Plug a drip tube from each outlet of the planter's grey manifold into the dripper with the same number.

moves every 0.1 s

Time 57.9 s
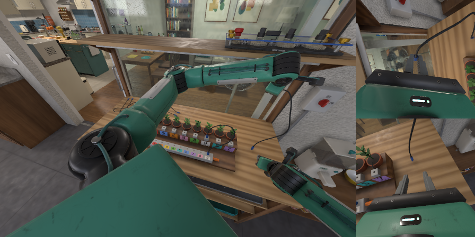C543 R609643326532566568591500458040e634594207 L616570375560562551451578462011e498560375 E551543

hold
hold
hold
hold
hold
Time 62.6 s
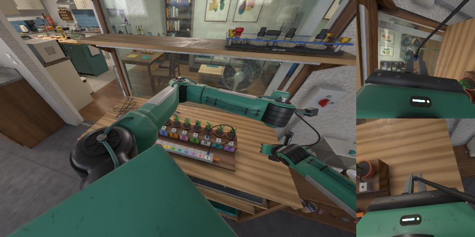C543 R621647342517576563597500474011e633586218 L609579365555526580493596474011e502572373 E551543

R502471456504487499500e520481449 L478529471495488472500
R500476464504490499500 L477533468483490474500e504544487
R500482474503493500500 L476533467471492477500e498544487
R500491487501496500500 L476532468467492478500e494544486
R499497496 L476534469468491479500e492547483
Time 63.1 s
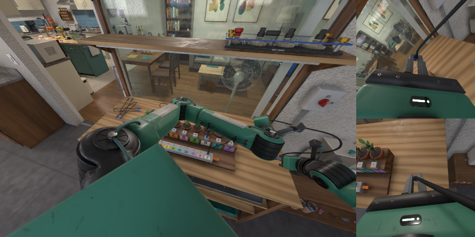C543 R622636326506572569600500490011e640579199 L596597348551532580543572445011e502596366 E551543

L477534469470489479500e492548479
L478533468471487479500e491548476
L478531471473486481500e488545474
L479531478475487484500e483540476
L481530497480490489500e472529487
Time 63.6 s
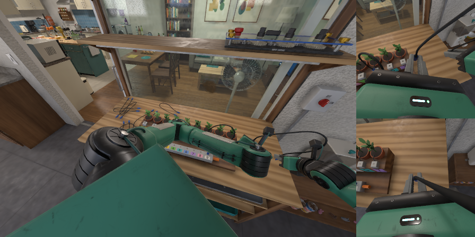C543 R622636326506572569600500490011e640579199 L585616332549554569575515435011e495621354 E551543

L484530517484494494500e462517499
L487529535489498498500e455504510
L489528545494500501500e454496515
L493525542497501501500e463494512
L496522532e474495507
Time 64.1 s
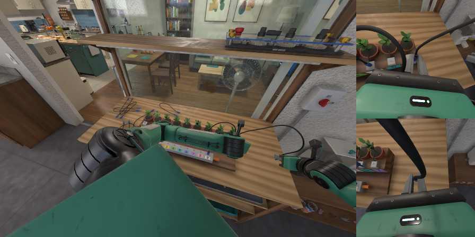C543 R623636326507572569600500490011e640579198 L579632350548564560578500437011e473624357 E551543

L499516520
L501510509
L501504502
L500501500
hold
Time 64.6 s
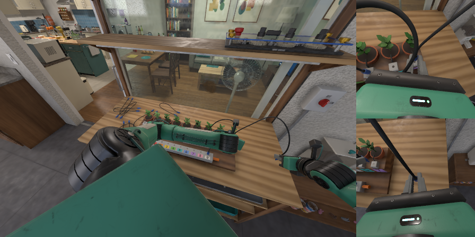C543 R622636326506572569600500490011e640579198 L579638356548564560578500437011e468624358 E551543

hold
hold
hold
L500498499
hold
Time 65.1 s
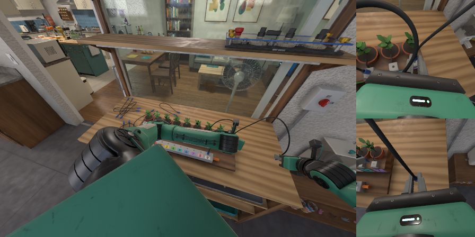C543 R622636326507572569600500490011e640579198 L579638356548564560578500437011e469624358 E551543

hold
hold
L500507498
L500514498
L500513499
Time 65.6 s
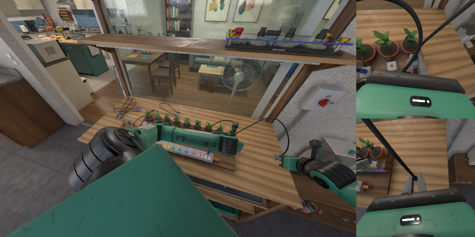C543 R622636326506572569600500490011e640579198 L579642356548564560578500437011e468625357 E551543

L499508499
L499506499
L499506499
hold
hold
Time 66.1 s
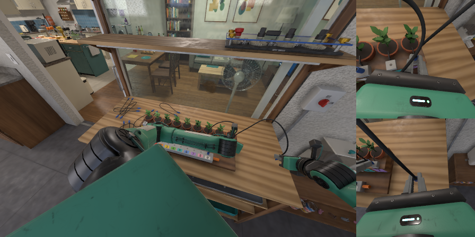C543 R623636326507572569600500490011e641579199 L579644356549563561578500437011e467626356 E551543

hold
hold
L500510499
L500517499
L499518499e498503498
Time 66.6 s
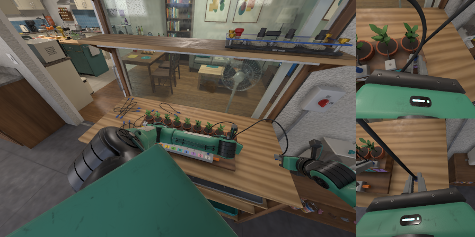C543 R623636326507572569600500490011e641579199 L580645356549561562578500438011e468627356 E551543

L499521499e499502499
L499518499
L499517499
L499512499
L499505499
